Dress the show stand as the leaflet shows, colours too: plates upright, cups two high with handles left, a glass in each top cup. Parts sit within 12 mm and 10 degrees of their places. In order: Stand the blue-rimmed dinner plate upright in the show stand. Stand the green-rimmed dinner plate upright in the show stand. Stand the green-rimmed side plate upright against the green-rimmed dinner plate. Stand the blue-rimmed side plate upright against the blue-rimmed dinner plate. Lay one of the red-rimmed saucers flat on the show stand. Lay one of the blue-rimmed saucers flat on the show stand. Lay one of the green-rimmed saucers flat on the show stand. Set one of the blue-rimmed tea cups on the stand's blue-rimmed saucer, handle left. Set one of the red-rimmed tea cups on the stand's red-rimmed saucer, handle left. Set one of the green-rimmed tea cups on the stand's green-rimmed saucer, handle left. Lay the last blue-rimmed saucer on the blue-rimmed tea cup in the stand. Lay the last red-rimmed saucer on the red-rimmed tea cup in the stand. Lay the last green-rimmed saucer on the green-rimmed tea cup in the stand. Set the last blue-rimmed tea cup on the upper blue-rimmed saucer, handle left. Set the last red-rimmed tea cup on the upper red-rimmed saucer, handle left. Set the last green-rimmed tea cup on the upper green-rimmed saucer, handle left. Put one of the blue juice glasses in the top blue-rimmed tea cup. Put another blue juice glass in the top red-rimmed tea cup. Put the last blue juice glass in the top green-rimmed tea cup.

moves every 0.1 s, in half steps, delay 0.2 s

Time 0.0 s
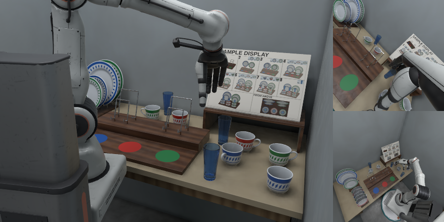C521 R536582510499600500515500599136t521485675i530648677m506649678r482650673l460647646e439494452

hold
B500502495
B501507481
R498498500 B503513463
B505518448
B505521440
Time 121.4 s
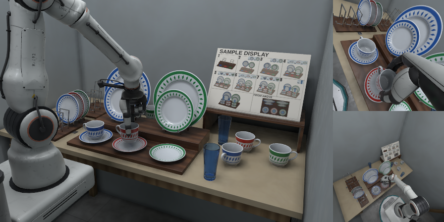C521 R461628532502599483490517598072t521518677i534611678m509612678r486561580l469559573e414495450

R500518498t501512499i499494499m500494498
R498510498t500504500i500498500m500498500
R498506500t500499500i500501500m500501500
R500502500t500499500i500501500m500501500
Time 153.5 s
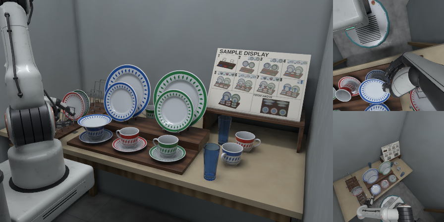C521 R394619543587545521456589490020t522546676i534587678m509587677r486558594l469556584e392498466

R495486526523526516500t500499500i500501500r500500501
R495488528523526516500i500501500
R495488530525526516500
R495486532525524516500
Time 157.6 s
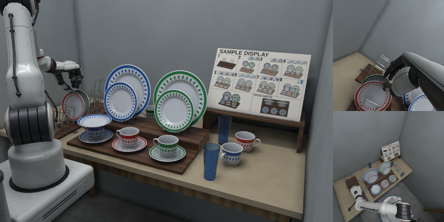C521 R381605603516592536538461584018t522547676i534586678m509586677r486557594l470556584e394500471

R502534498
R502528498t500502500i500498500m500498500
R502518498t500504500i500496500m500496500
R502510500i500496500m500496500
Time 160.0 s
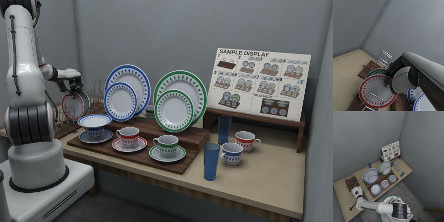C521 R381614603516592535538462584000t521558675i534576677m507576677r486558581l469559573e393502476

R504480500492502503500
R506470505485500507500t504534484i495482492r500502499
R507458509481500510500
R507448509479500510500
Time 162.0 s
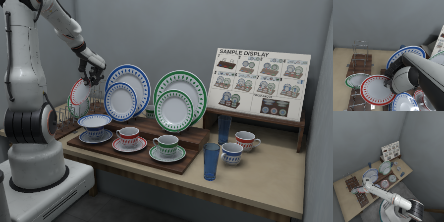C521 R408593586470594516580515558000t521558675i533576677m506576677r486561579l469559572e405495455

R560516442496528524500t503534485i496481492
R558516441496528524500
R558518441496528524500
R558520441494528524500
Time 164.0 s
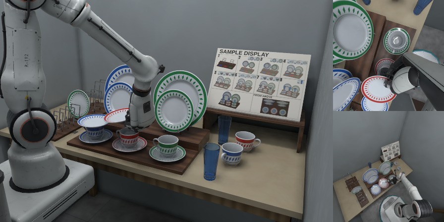C521 R465614526441548566541587473000t520558675i531575677m506576677r486561579l469559572e413494445

R516518475499516514500
R509510487499510508500
R503504492
hold
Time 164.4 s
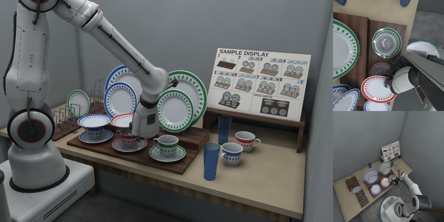C521 R471619520446541574524591467000t520558675i531575677m506576677r486561579l469559572e420495447

R498500500498500500500
hold
R500498500
R500500500
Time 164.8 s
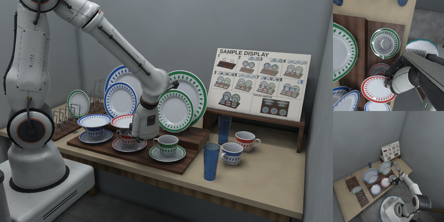C521 R471619519447541574523591466000t520558675i531575677m506576677r486561579l469559572e421495447

R500510500502502500500
R498522502
R498530502502504502500
R498534502500506500500t502527489i498486494m501487494
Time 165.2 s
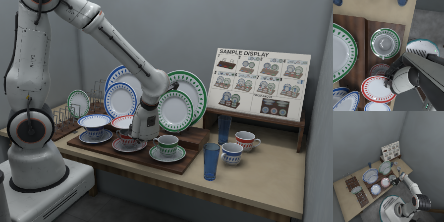C521 R471621519447541575523591466000t520558675i531575677m506576677r486561579l469559572e421495448

R498526500500504500500t501509497i500495498m501496498
R500512500t500499500i500501500m499500500
Rt500499500m499501500
Rt500499500i499502500m499502500
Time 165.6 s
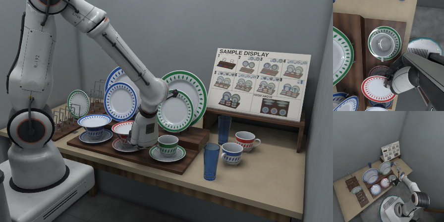C521 R471627520449540576522592466000t520556676i532576677m507576677r486561579l469559572e426496449

Rt500499500i500502500m500502500
Rt500494500i500506500m500506500r500499502l500499502
R498500500t501492500i501508500m501509500
Ri502507500m502507500r500497508l501497507
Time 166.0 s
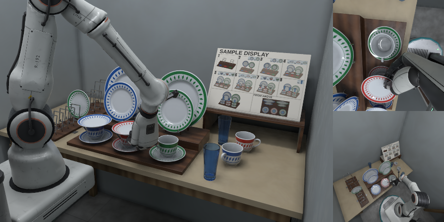C521 R471627520449540576522592466004t520554676i531579677m506579677r486561579l469559572e426496450

Rm502503501r500498505l501498504
Rt501498501i501501501m502501501r500496506l501498507
Rr500497505l501499506
hold
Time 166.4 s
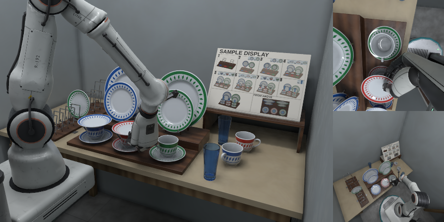C521 R471627520449540576522592466019t520547676i533587677m508587678r486558586l469556578e426496450

R498500500r500500503
R498502500r500501502l500500501
hold
Rr500501502
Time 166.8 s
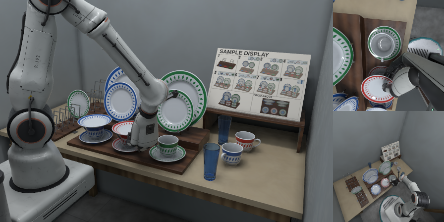C521 R471628520449540576522592466020t521545677i533587678m509587678r486556592l470555584e426496450

Rl501500501
hold
R500498496
R503498492
R510496485
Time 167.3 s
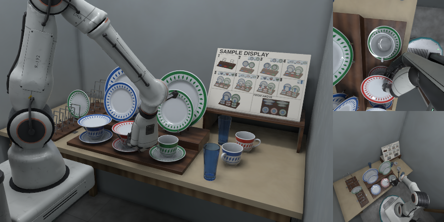C521 R471628520449540576522592466020t521545677i533587678m509587678r486557594l470555585e426496450

R516494477
R521490472
R521482468
R519468472
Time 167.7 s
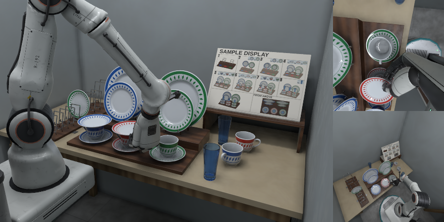C521 R473627516449540576522592466020t521546677i533587678m509587678r486557594l470555585e426496449

R512456481498498498500
R503452494499494492500t500501500i501499500m500499500
R491456509499486486500
R477462526500480480500
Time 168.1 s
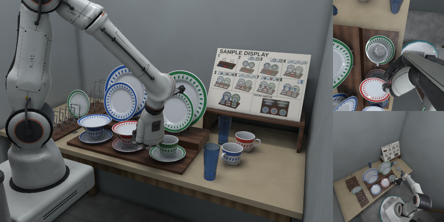C521 R477620511449541576523591466020t521546677i533587678m509587678r486557594l470555585e423496446

R468468541498476476500
R459470548499474474500
R455474554499474474500
R450476557501474474500
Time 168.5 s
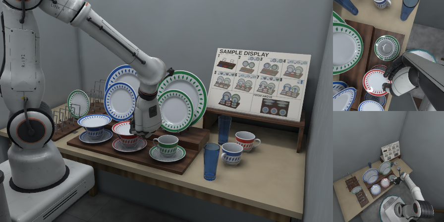C521 R471612517446551567543585470018t521546677i534586678m509586678r486557594l470555585e412494444

R448476559501474472500
R446478559501474472500
R446482561501474474500
R446484563503474474500
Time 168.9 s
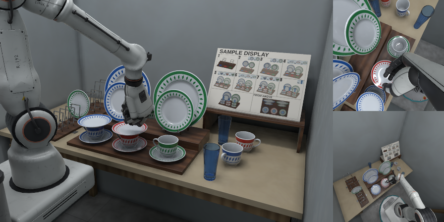C521 R460608529445563555565574480018t521546677i534586678m509586678r486557594l470555585e403494438

R446484563503474474500
R442484563503474474500
R441486565503472474500
R444486563503472474500
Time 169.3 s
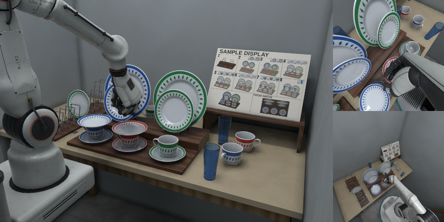C521 R449605542449574544581559495018t521547677i534586678m509586678r486557594l470555585e401494434

R442488563505474474500
R442488563504474476500
R440490562504474476500
R440490562505474474500
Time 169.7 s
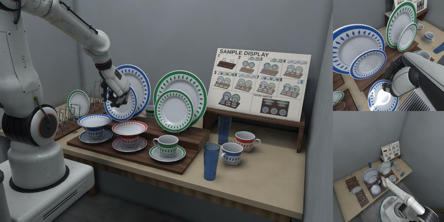C521 R436603555457583536590541513018t521546677i534586678m509586678r486557594l470555585e403494434

R440490560505472474500
R440490562505472474500
R440494560504474476500
R442496561506474476500
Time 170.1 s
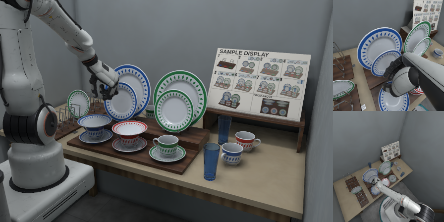C521 R423601569468590529592522533018t521547677i534586678m509586678r486557594l470555585e406494440

R444496561506474475500
R442496561506474475500
R442496561506472475500
R446498559506472475500
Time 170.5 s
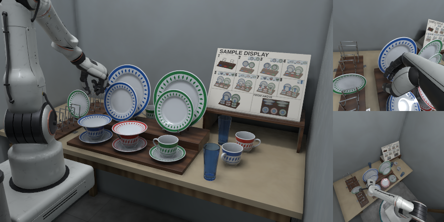C521 R411601582481594527586503551018t521547677i534586678m509586678r486557594l470555585e405494450

R448500559506474475500
R448502557506474475500
R448504557507474473500
R453506554508474475500
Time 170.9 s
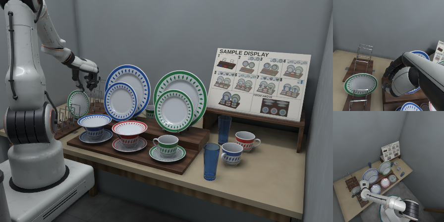C521 R399601595494596527572485568018t521547677i534586678m509586678r486557594l470555585e402496461

R457506548508474475500
R462506542506476475500
R468506535506478476500
R477506526506482480500
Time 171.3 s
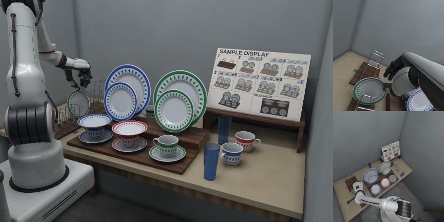C521 R389603607508595531553470579018t521547677i534586678m509586678r486557594l470555585e397499471

R488504515505488488500
R495500506503492494500
R500500500
hold
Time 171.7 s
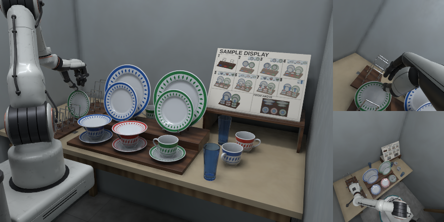C521 R385604613516592535539462584018t521547677i534586678m509586678r486557594l470555585e394502476

hold
hold
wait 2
R504496496
hold
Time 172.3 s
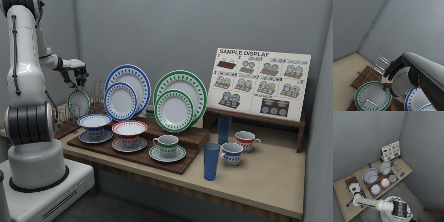C521 R385604613516592535538461584018t521547677i534586678m509586678r486557594l470555585e394502477

R504496496
hold
hold
R500504498
